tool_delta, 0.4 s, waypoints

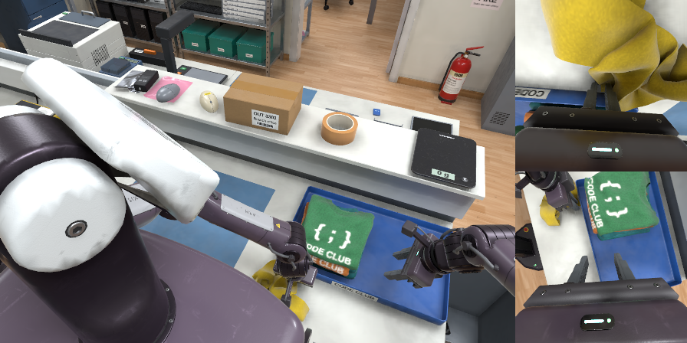R 326 779 437, -32 88 36, 55 -14 83, 48. L 106 959 503, 13 94 32, -92 0 40, 14. Base. Camera 975, -1 72 70, 100 1 0

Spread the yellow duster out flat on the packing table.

R500500500 L501504504500500500490 B500500500
